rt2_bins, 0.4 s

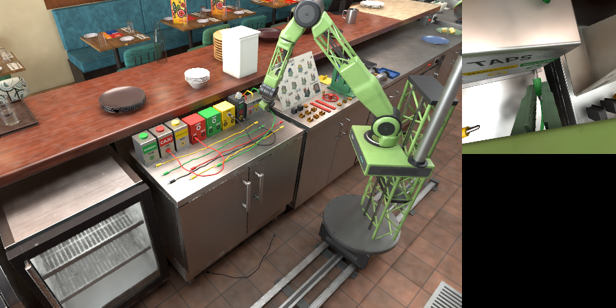R 668 -321 908, -1 -56 -83, -64 -63 43, 12. Base. Camera 756 1445 1913, 6 -79 -61, -100 -7 -1

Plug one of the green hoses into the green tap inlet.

0 138 117 128 127 128 130 255 128 128 128
